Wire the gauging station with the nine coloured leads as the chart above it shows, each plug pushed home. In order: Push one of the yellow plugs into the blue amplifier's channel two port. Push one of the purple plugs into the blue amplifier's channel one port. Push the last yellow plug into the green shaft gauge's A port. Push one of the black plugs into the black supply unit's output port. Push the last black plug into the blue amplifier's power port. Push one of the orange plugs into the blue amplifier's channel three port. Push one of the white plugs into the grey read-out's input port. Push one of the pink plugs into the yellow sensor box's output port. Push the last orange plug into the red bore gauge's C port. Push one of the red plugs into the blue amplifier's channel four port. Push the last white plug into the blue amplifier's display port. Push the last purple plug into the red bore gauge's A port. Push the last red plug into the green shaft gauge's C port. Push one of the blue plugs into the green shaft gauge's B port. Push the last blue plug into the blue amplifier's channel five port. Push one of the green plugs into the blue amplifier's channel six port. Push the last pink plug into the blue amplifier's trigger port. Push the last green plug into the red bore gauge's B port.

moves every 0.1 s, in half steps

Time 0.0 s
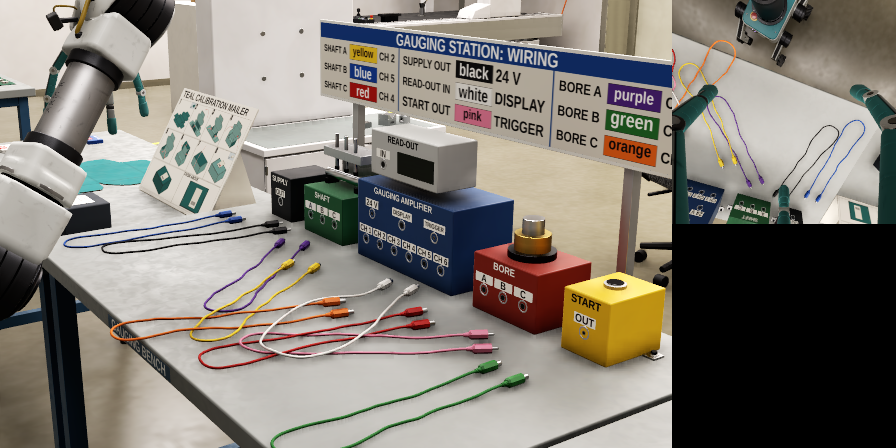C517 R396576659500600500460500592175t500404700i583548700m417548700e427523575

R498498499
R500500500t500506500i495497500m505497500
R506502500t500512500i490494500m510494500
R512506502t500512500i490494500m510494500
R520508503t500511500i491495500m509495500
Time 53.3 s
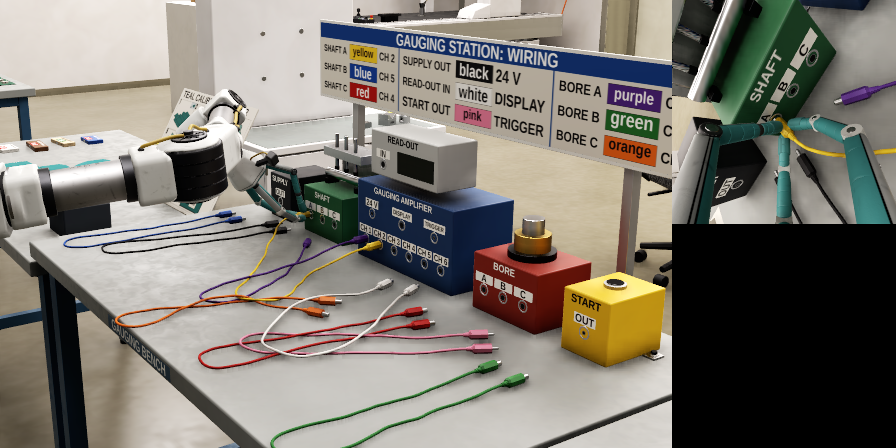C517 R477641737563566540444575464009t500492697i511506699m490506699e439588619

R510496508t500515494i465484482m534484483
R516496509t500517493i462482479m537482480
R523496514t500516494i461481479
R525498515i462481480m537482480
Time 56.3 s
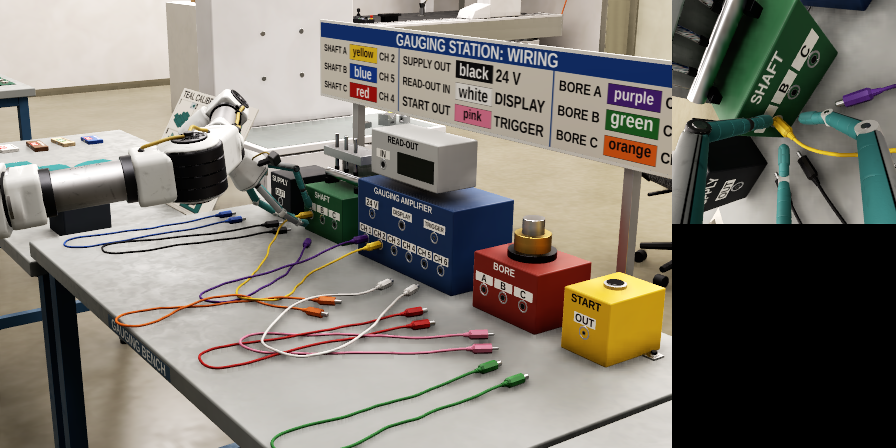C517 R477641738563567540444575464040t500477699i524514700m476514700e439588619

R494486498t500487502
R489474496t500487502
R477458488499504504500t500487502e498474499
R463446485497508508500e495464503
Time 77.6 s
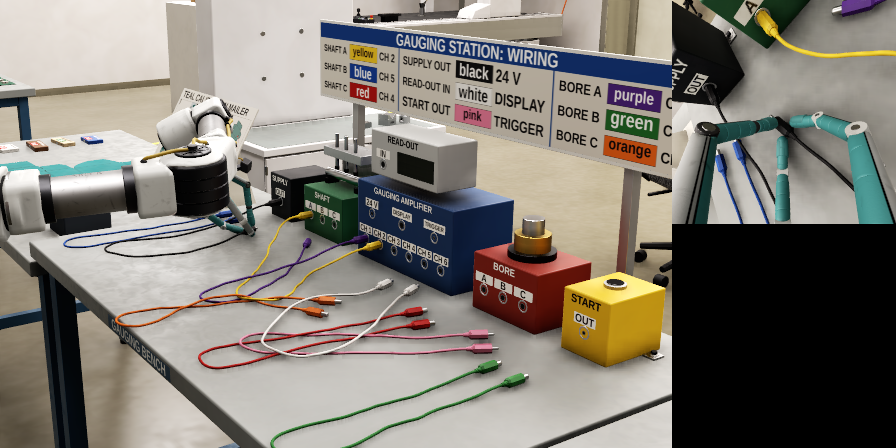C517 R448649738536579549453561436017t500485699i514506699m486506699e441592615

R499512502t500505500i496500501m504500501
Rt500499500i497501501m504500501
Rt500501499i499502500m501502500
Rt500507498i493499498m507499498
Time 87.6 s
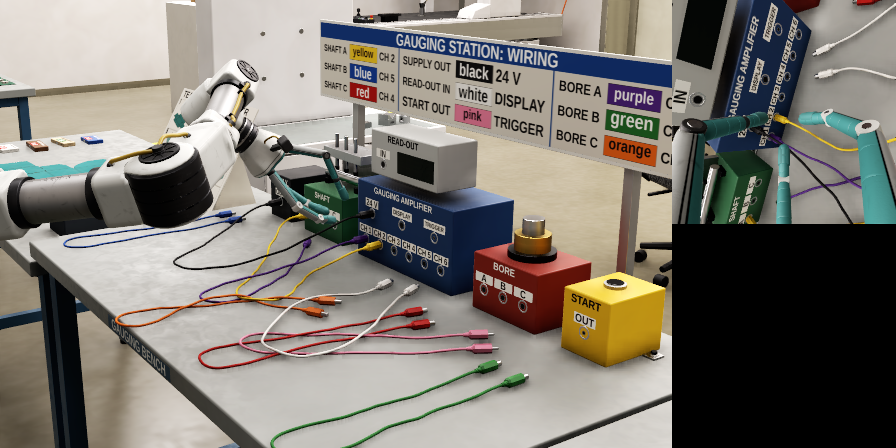C517 R493621670572567519434574488043t500471699i524514699m476514699e439582569

R442532388499550516500
R447532387499550516500
R447532386499552516500
R449532386499550516500
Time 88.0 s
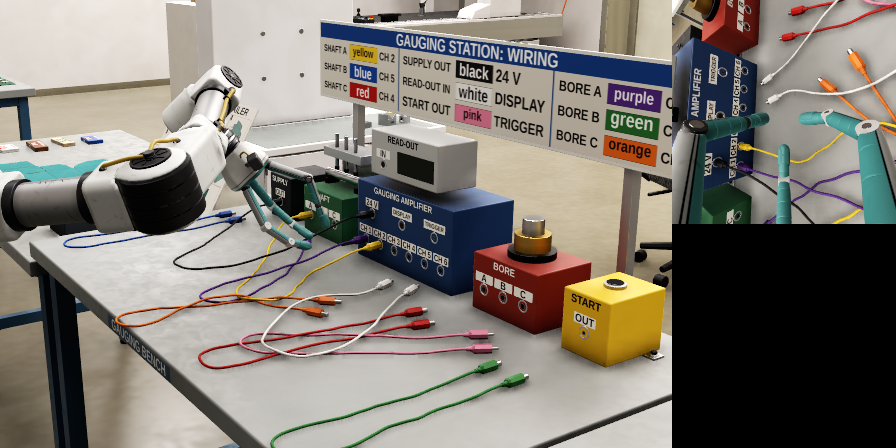C517 R486626653569572503428569505043t500472700i524514699m476514699e437582563

R454532386499550516500e486508460
R458532385499550516500e482498454
R474536394497550514500e483488463
R494542416497550514500e489482482
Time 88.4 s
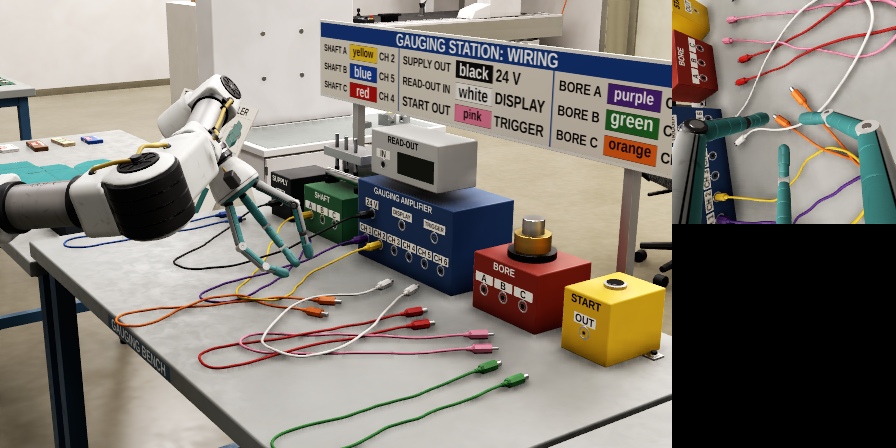C517 R479632633561578485426563526043t500472700i524514699m476514699e435582556

R510544444497546514500e497480501
R516536470500542513500e503474522
R513522487499530510500e505478523
R505508497500518506500e503484516
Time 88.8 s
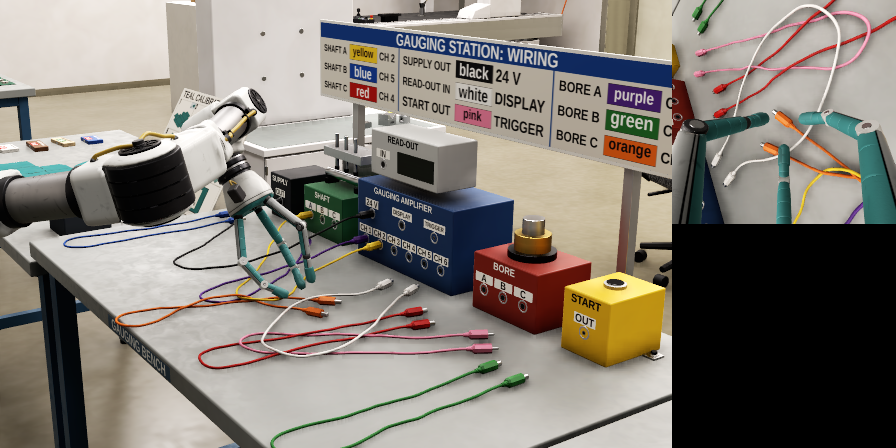C517 R480640625549582470430557544043t500472700i524514699m476514699e435578558

R500502500499508502500
hold
hold
hold
R509514497500498500500t500503500i498499500m502499500
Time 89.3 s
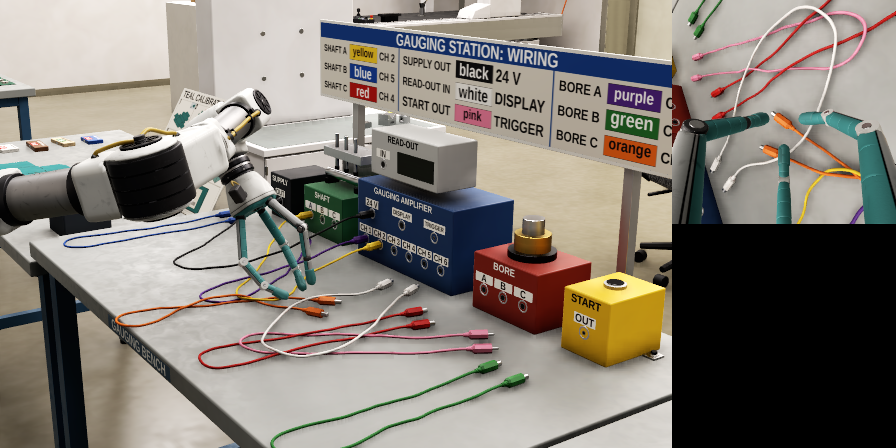C517 R480640624548582469431557545043t500472700i524514699m476514699e435577559

R519528494500496500500t500505500i497498500m504498500
R527542490500494500500t500505500i497498500
R524544491500494500500t500505500i497498500m504498500
R517538493t500505500i497498500m503498500
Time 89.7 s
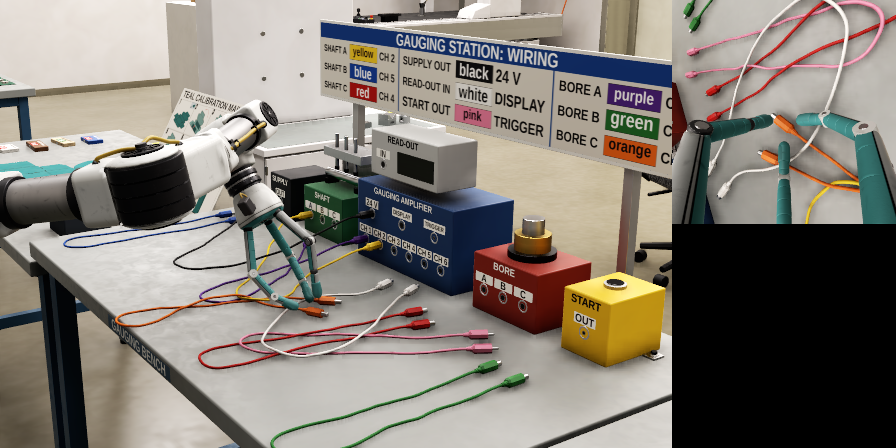C517 R484646623548582470430557543033t500478699i521512699m480512699e435580557

R509532497t500505500i497498500m503498500
R504520499500498500500t500505500i497498500m503498500
R500514500t500505500i497499501m503499501
R500512500t500505500i497501501m503500501
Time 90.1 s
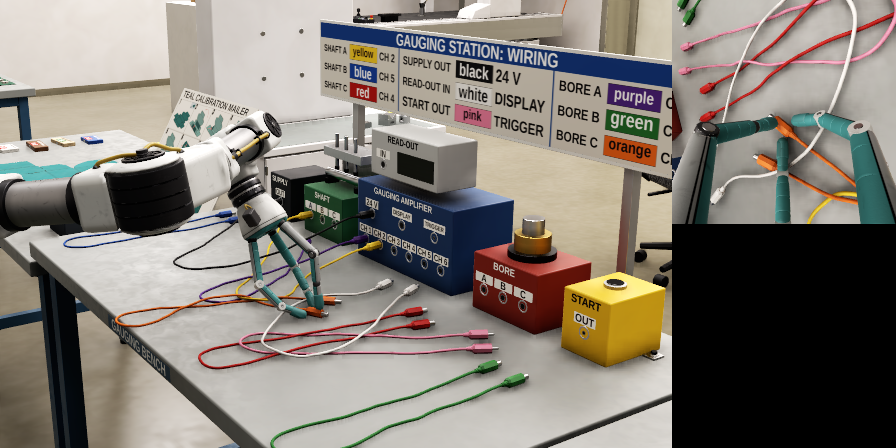C517 R486649623549582471430557542022t500484699i518507698m484507698e435582557

Rt500501500i497501501m503501501
Rt500500499i496501501m504500501
Ri496501501m504500501
R499510497i496501501m504500501
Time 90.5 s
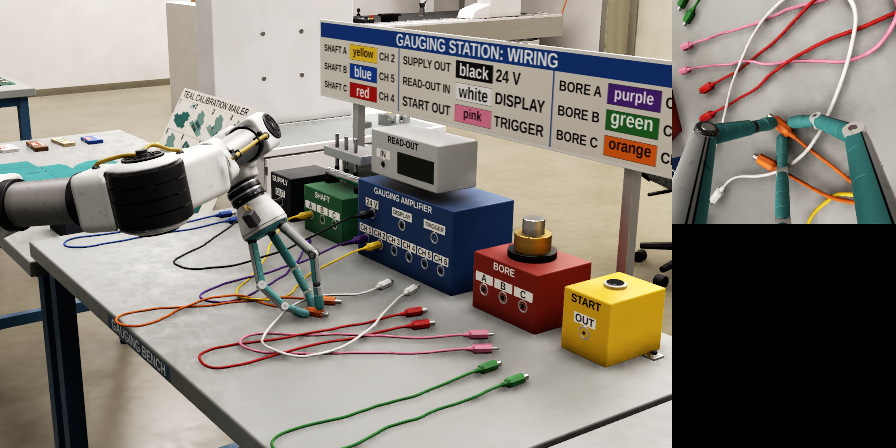C517 R485650623549582471430557542015t500483699i513503699m489503699e435582557

R499508497t500502500i497502500m503502500
R499498497t500507498i492499497m508499497
R501488498
R499472497
R498456499i492497498m508497497
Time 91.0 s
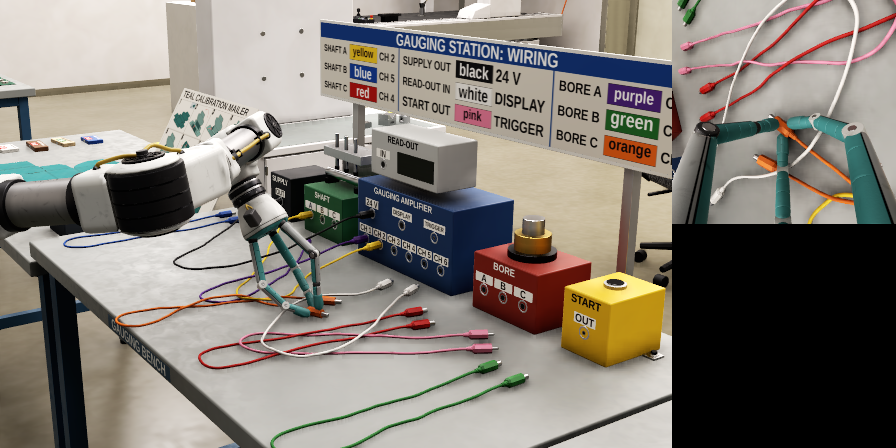C517 R486649623549582471429557542012t500488698i512504698m489504699e435582557

R496444501t500504499i490497497m510496497
R495446503t500505498i489496496m511496496
R497460503t500506498i488495495m513495495
Rt500505498i486495495m514495495
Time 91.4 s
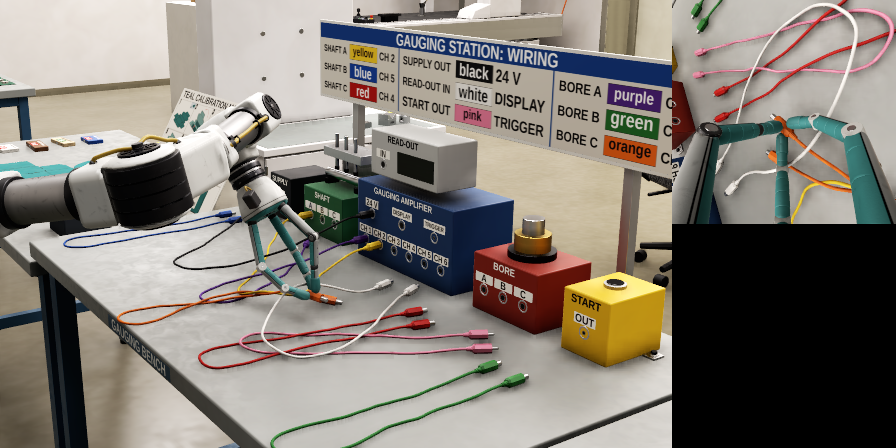C517 R486641623549582471429557542008t500492696i512503698m489503698e434579557

R497490501t500504499i485495495m515494494
Rt500504499i486495495m514495495
hold
Rt500503499
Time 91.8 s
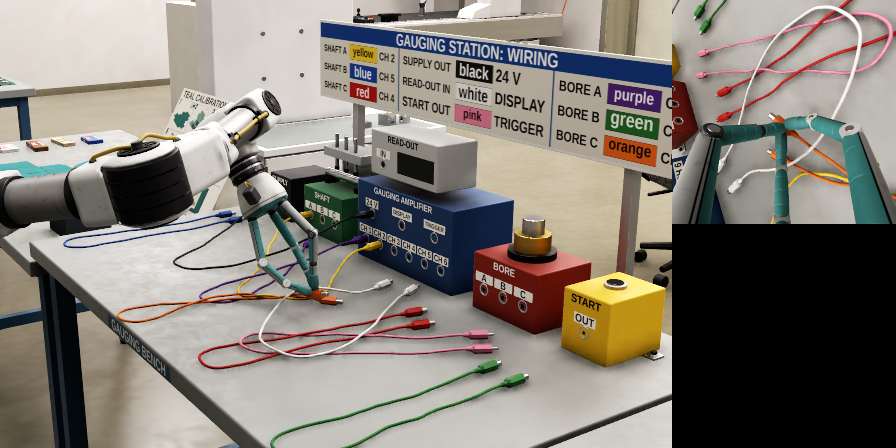C517 R486640623549582471429557542003t500495696i510501698m491501698e434578557

hold
hold
Rm515496494
Rt500502500i487497496m514496495
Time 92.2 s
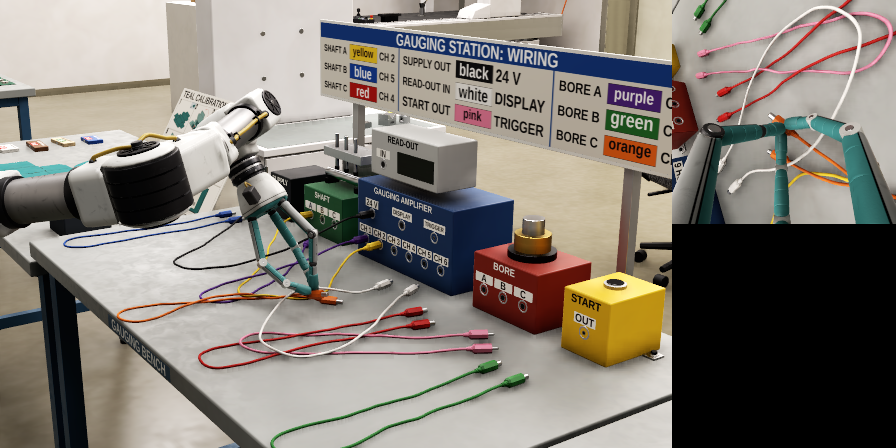C517 R486640623549582471429557542003t500495695i510501698m491501698e434578557

R497498501t500493503i497503500m503502500
R497510503497498495500i498503500m503503500
R498526506494494487500t500495501i497502499m504502499
R497540508491490482500t500504498i490496496m510497496
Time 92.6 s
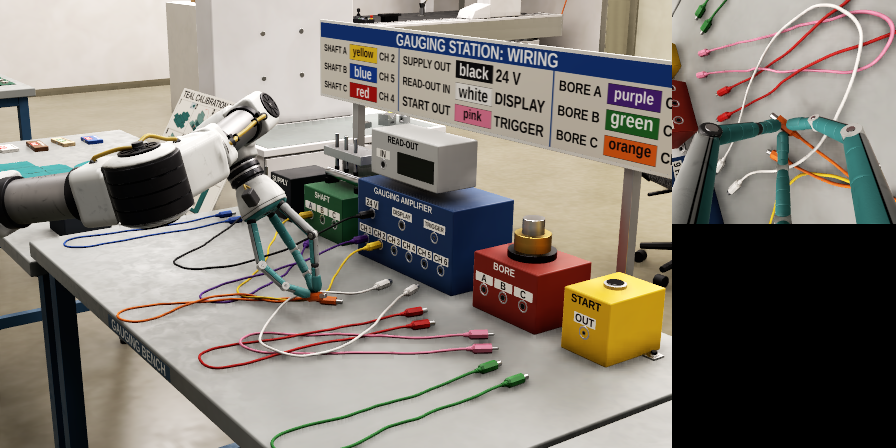C517 R486641623551581470430559541008t500489698i510505698m491503698e434579557

R499544510490490480500t500509497i485493494m515493494
R499536508492492485500t500508497i485493494
R498526506
R499514504t500497501i493499498m507501498
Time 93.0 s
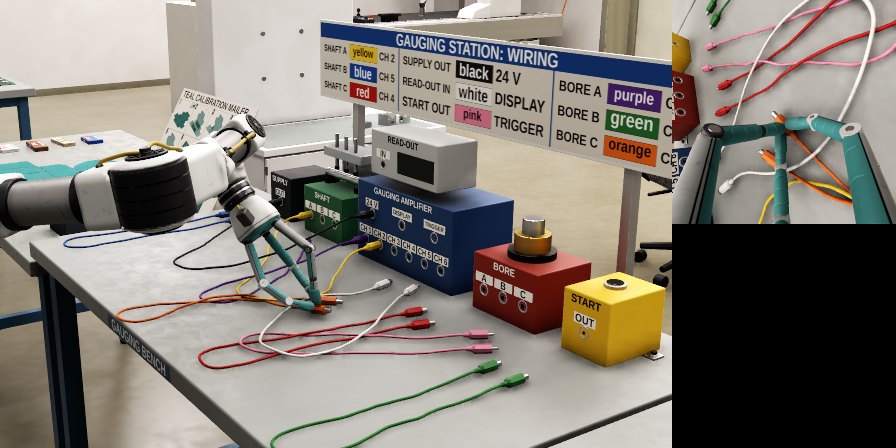C517 R487647624559575469434567535003t500495695i510502698m491500698e435581558

Rt500493503i498502500m502504500
hold
Rt500499500i493500498m507501498
Rt500507497i487496495m514497495
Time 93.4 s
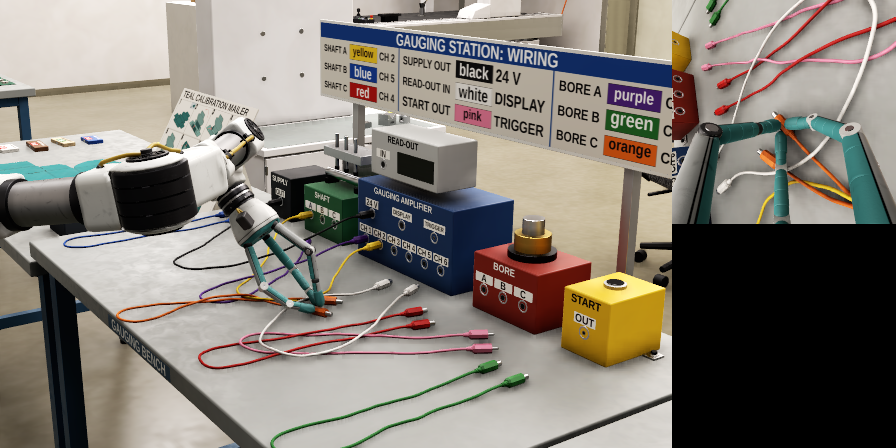C517 R487648624560574469434567535007t500489698i510502698m491501698e436582559

Rt500509496i486495494m515496494
Rt500506498i486496495
R498498499498500499500t500501500i489498496m512499496
Rt500490502i500505499m500506499
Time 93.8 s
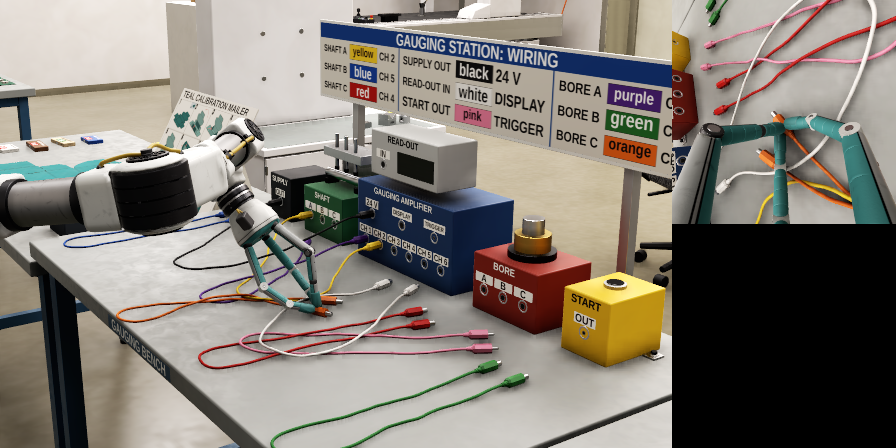C517 R487649624559574469434567534003t500495696i509501697m491500698e436582559

Rt500481503i511511501m489512501
Rt500480503i515513502m485514502
R497496501i516511503m484513503
R497492501t500495501i508505502m491506502
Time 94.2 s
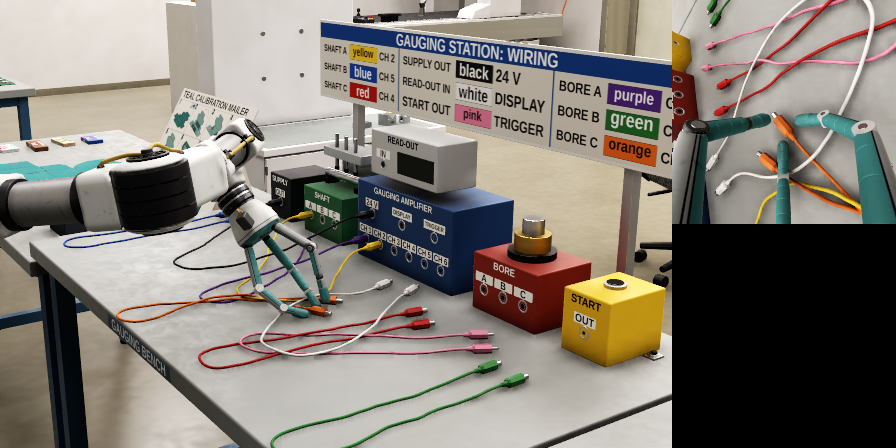C517 R487648624560574469434567534037t500473699i521511698m479511699e436582559

R500486500501500504500m494506501
R500478500503500509500i503504501m496505501
R492468504506500513500
R480458510508500515500i499500500m500500501
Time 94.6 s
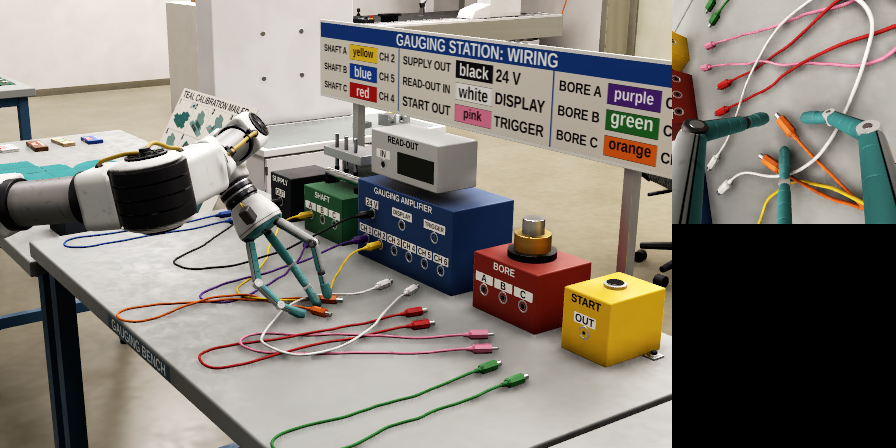C517 R487647624557576469432565535047t500472700i526515700m473516700e435581558

R472458514508500513500m502498500
R472462514506500513500i498498500
R480472510506500508500m502498499
R487484506503500505500
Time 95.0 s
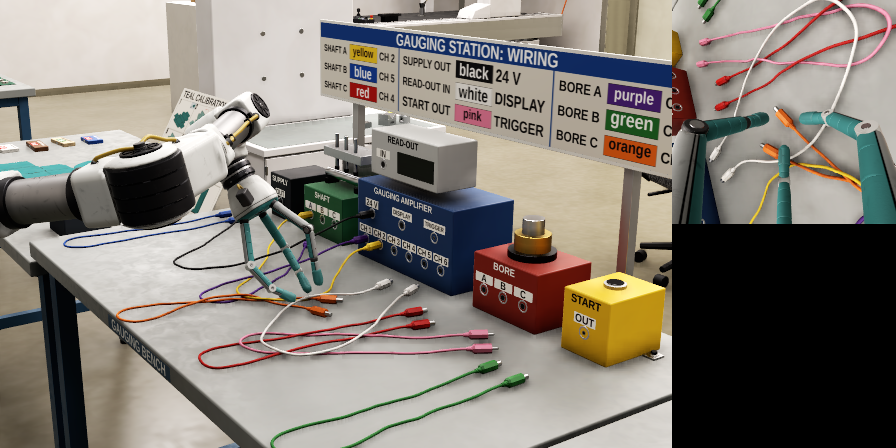C517 R483641626551582473427558537044t500472700i524514700m475515700e435579558

hold
hold
hold
R500500500500502500500t500501500i499499500
R509514497499508497500t500506500i495497500m504498500
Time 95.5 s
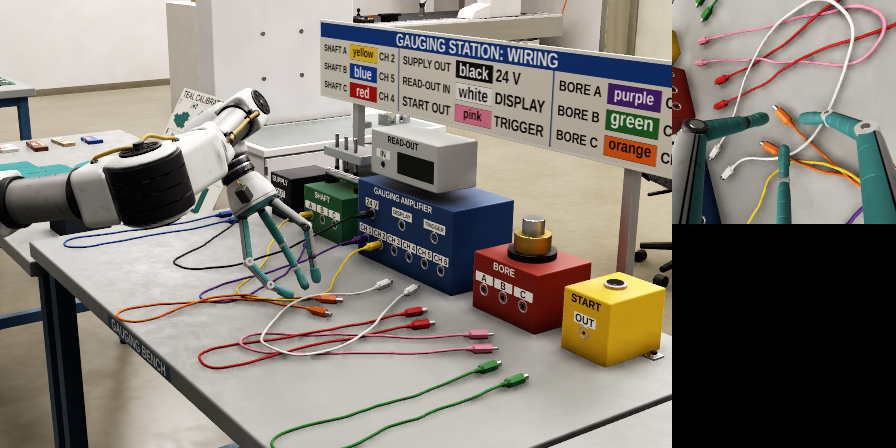C517 R482640626550582473427557538043t500472700i524514700m475514699e435579558

R519530494497516495500e508508515
R525542489496522492500t500506500i495497500m504498500
R527544490496522492500t500506500i495497500m504498500
R518538491498516493500t500505500i495497500m504498500
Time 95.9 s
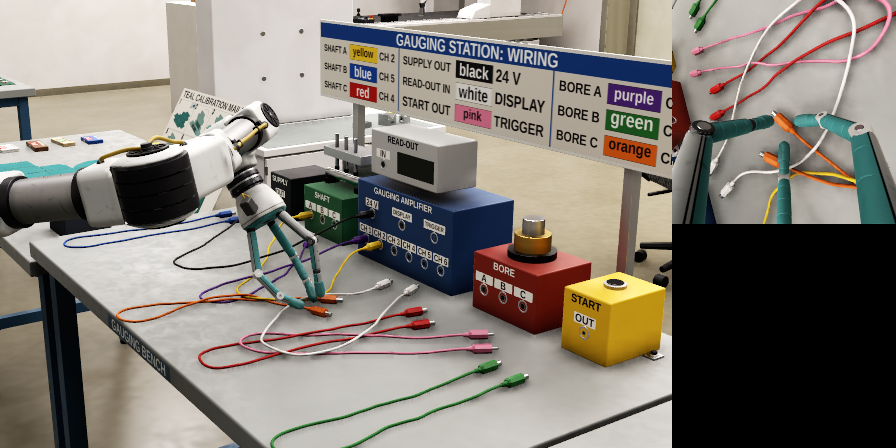C517 R486646625550580467433559544029t500480700i518510700m480512699e436580561

R510530495499510496500t500506500i495497500m504498500
R503520499t500505500i495497500m504498500
R500512500t500505500i495498500m503499501
R500512500t500502500i495499500m503500501
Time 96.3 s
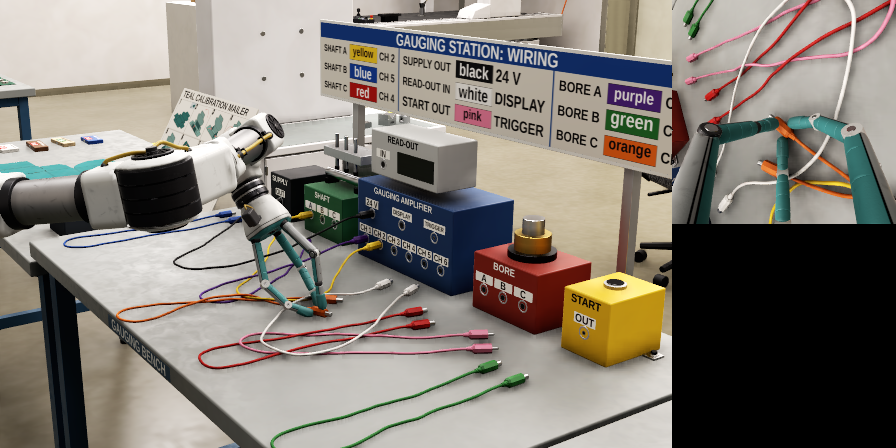C517 R487649624550579465436561547015t500486700i512505699m486506699e437582562

Rt500501499i500502500m503500501
Rm504500500
Rt500505499i496500499m503502500
R501508498499500502500t500510497i489497497m507499498
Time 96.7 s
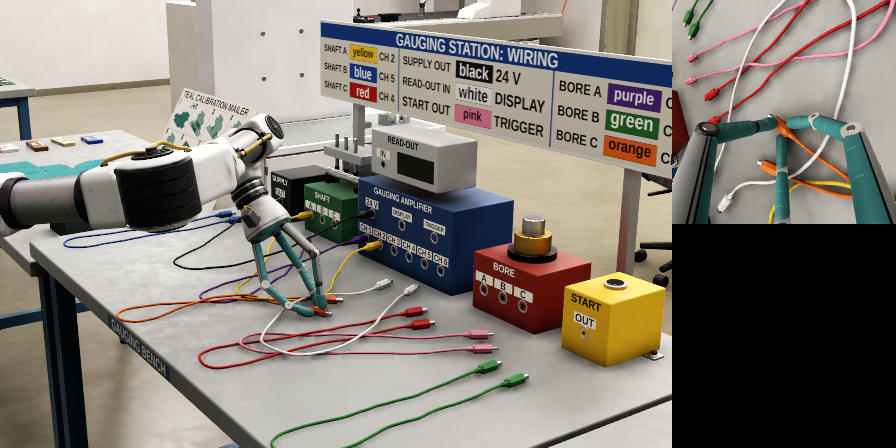C517 R487650624550579465436561547014t500485700i512503699m488504699e437582562

hold
R500500500m507499498
R498488499i491497497
R498472499
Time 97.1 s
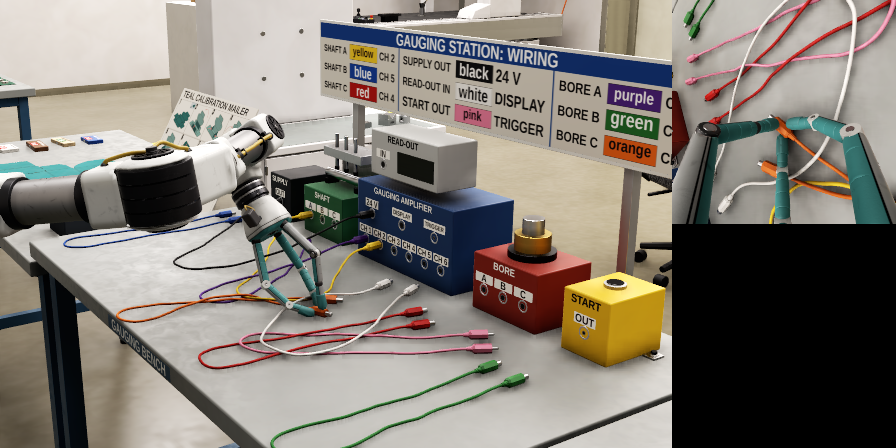C517 R487649624550579464436561546012t500487699i510504699m488505699e437582562

R498456499i490495497m509497497
R497444501i488493496m512495496
R495446503i486493495m514494495
R495462503t500505499i484493494m515493494
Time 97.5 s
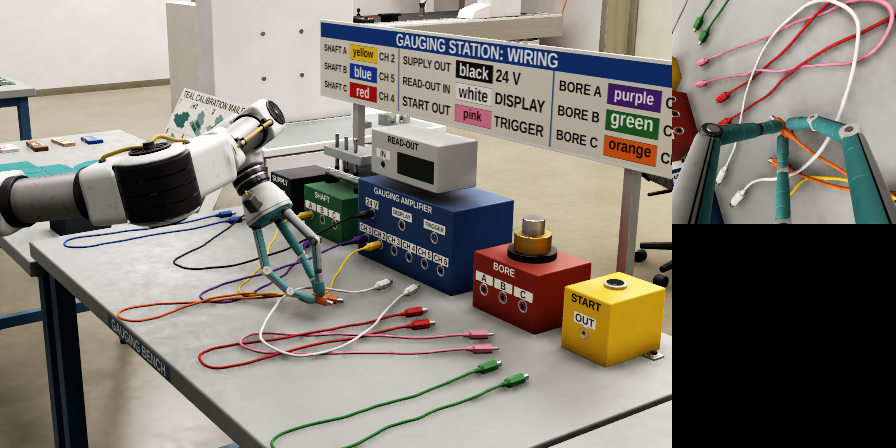C517 R488643624549579465436561547009t500491698i510503699m488505699e436579562

Rt500506498i483493493m516493493
R497490501t500508498i481493492m518493493
Ri480492492
Rm519493493
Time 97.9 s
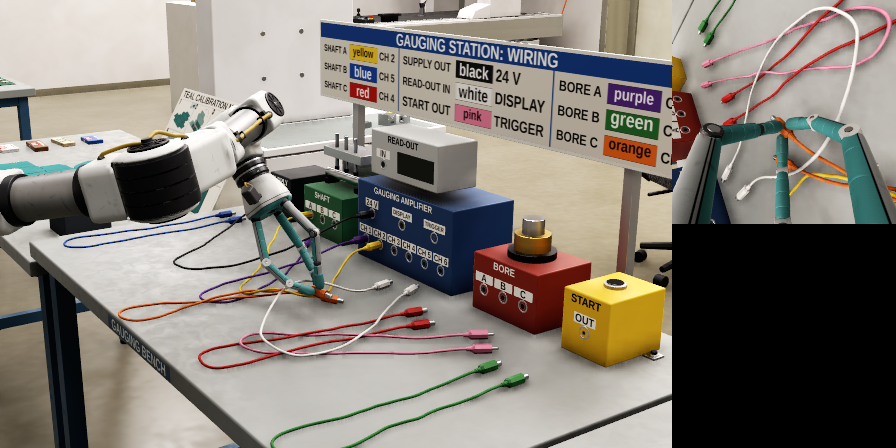C517 R487640624549579465436561547008t500492698i510503699m488504699e436578562

R497496501
Ri480493492
Rm519494492
hold
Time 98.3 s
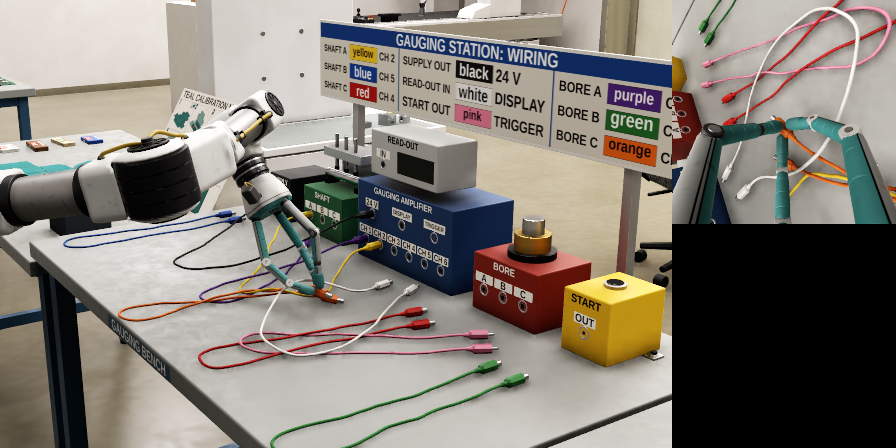C517 R487640624549579465436561547008t500492698i510504699m488504699e436578562

hold
hold
hold
Rt500506498i480494492m520495493
R497488503499496497500
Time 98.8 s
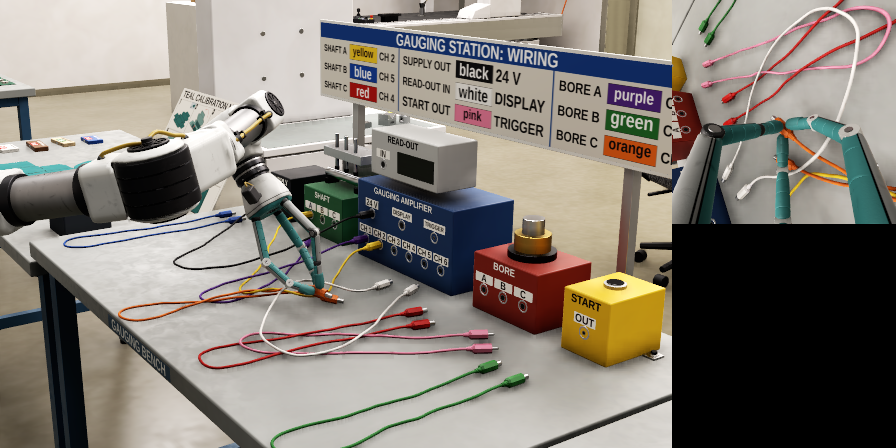C517 R487640624549579465436561547008t500492698i510504699m488505699e436578562

R498472506499486497500
R497452516499474496500i480495492m519495493
R495438528500462494500
R496440545501454492500e485476480
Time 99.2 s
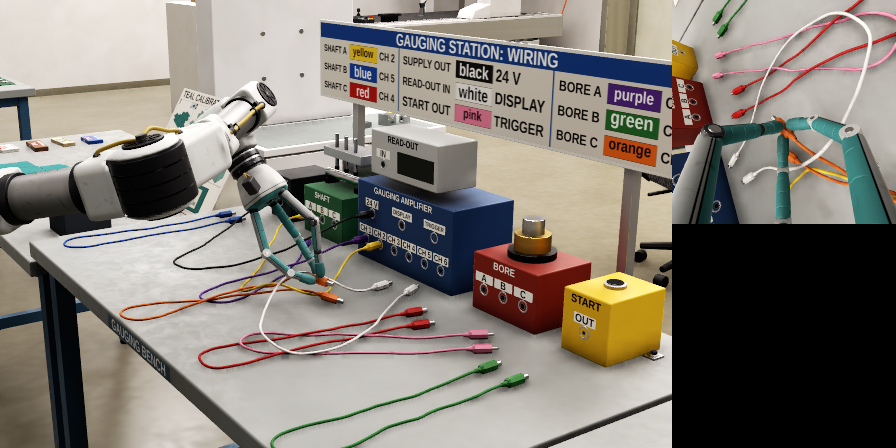C517 R488634626555578470432562539008t500492698i510504699m488505699e435576560

R495454566499450489500t500505499
R496474583499450491500
R495494591499450491500i479495492m520496493
R501508593501450492500m520496492
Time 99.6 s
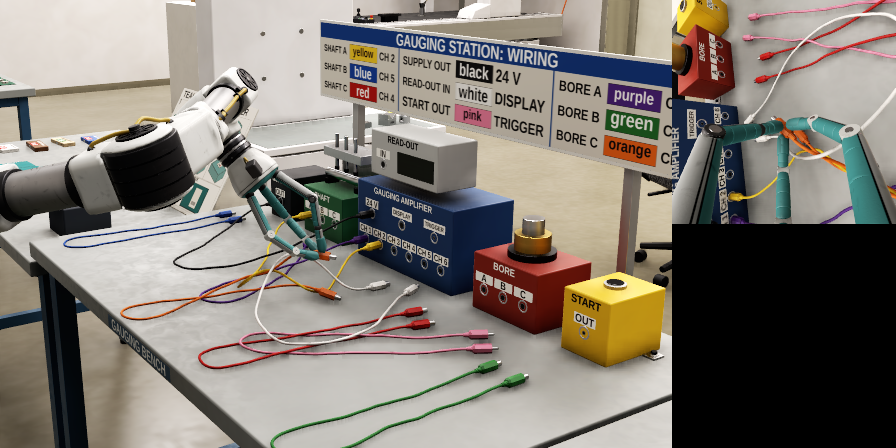C517 R488629639564575486427566519008t500492698i510504699m488506699e434574560

R510518590501448490500
R523526583501448490500t500504498
R537532578501448490500
R549538567501448490500t500503499e502534488
